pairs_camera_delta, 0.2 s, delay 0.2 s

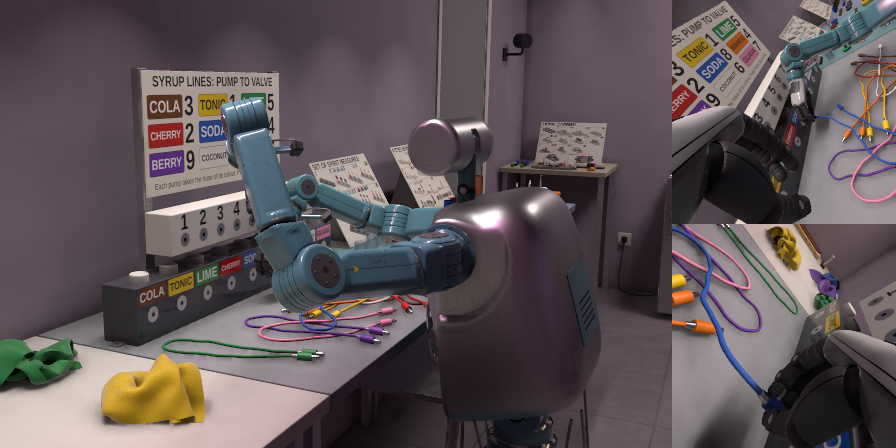R -161 112 1869, -20 96 18, -48 7 -88, 10, tips 16 36 123, 24 62 125, 6 61 124. L -149 -26 1434, 0 93 37, 15 36 -92, 25, tips 15 -27 125, 24 -67 125, 6 -67 126. Base. Camera 520, 0 -98 -18

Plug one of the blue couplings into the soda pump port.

R: position x=+0 y=-2 z=+1 rotation rx=+0.0 ry=-1.5 rz=-0.3 grip=-10 thumb thumb_x=+0 thumb_y=+13 thumb_z=-5 index index_x=-1 index_y=-8 index_z=-3 middle middle_x=+0 middle_y=-7 middle_z=-3 | L: position x=+0 y=+0 z=+0 rotation rx=-0.1 ry=+0.0 rz=+0.1 grip=-1 thumb thumb_x=+0 thumb_y=+0 thumb_z=+0 index index_x=+0 index_y=+0 index_z=+0 middle middle_x=+0 middle_y=+0 middle_z=+0 | base forward=+0 left=+0 turn_left=+0.0
